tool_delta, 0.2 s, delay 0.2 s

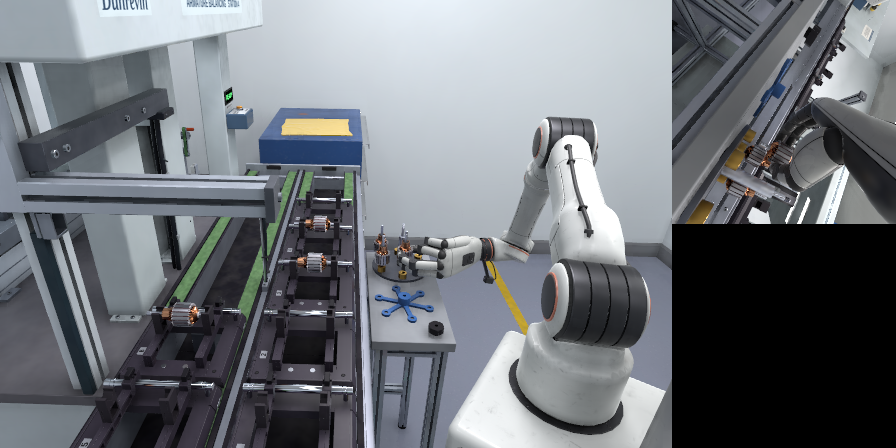R 211 624 1075, -85 7 52, -52 -1 -85, 39, tips 21 37 176, 33 96 178, 9 97 178, -14 61 79, -31 60 72. Base. Camera 1494, 0 44 90, 100 -1 0

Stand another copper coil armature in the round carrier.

R505500502501501500485t502533490i498483495m499483494r500500500l501499500 B500500500
